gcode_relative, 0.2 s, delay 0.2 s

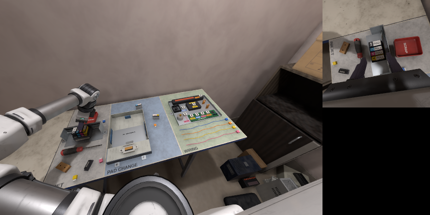R 717 310 129, 2 54 -84, 100 -1 2, 57. Base. Camera 250 -21 606, 69 -18 -70, -26 -97 0

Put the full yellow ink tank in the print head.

G91 G1 X-10.1 Y-4.7 Z14.7 A-4.7 B-5.7 C-1.4 S56.9
